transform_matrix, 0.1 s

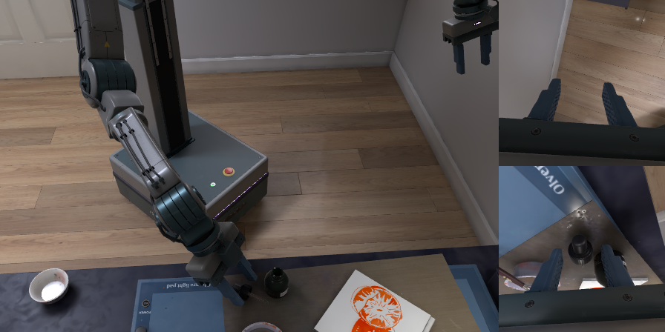R 766 -502 41, 53 14 -83, -26 97 0, 46. L 851 221 212, 35 7 -93, -55 -79 -27, 50. Camera 1050 -802 793, -46 52 -72, 75 66 -1
right matrix: -0.806 -0.261 0.531 0.766 -0.217 0.965 0.144 -0.502 -0.550 0.001 -0.835 0.041; gripper: 0.046
left matrix: 0.754 -0.553 0.355 0.851 -0.611 -0.789 0.067 0.221 0.243 -0.268 -0.932 0.212; gripper: 0.050

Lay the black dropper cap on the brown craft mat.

right matrix: -0.807 -0.260 0.531 0.757 -0.216 0.966 0.145 -0.505 -0.550 0.003 -0.835 0.079; gripper: 0.053
left matrix: 0.754 -0.553 0.355 0.851 -0.610 -0.789 0.066 0.221 0.244 -0.267 -0.932 0.212
